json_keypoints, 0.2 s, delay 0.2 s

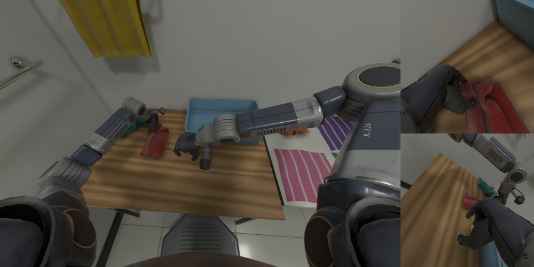R 366 57 131, 2 7 -100, 29 96 7, 28, tips 15 17 124, 15 76 125, 6 44 74, -10 40 66, -21 39 59. L 600 250 37, -14 0 -99, -99 -2 14, 20, tips 16 -23 124, 15 -72 126, 7 -44 71, -10 -41 64, -21 -39 59. Base. Head 0 52. Camera 109 1 614, 61 0 -79, 0 -100 0
{"right": {"points": [364.0, 49.0, 251.1, 359.0, 34.0, 129.8, 372.7, 79.6, 133.0], "thumb": [14.8, 17.1, 124.2], "index": [15.2, 76.2, 125.1], "middle": [6.1, 43.5, 74.3], "ring": [-9.6, 39.9, 66.3], "little": [-20.9, 39.0, 59.2]}, "left": {"points": [617.2, 250.4, 155.9, 580.7, 249.8, 39.8, 620.2, 250.7, 34.3], "thumb": [15.6, -23.2, 124.3], "index": [15.1, -72.4, 125.7], "middle": [6.7, -43.6, 71.2], "ring": [-10.2, -41.2, 63.5], "little": [-21.5, -39.0, 59.1]}, "base": [0.0, 0.0, 0.000], "head": [0.000, 0.908]}

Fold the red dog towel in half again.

{"right": {"points": [365.6, 54.7, 250.8, 361.6, 39.4, 129.4, 374.0, 85.5, 132.7], "thumb": [14.7, 16.9, 124.3], "index": [15.2, 75.9, 124.8], "middle": [6.1, 43.5, 73.7], "ring": [-9.7, 39.9, 66.5], "little": [-21.5, 39.0, 58.9]}, "left": {"points": [604.9, 271.3, 193.8, 571.1, 261.0, 76.3, 621.9, 261.0, 72.7], "thumb": [16.0, -15.0, 124.3], "index": [14.8, -76.0, 125.6], "middle": [5.7, -43.4, 74.5], "ring": [-10.2, -40.1, 65.3], "little": [-21.2, -39.0, 59.7]}, "base": [-0.1, 0.0, 0.000]}
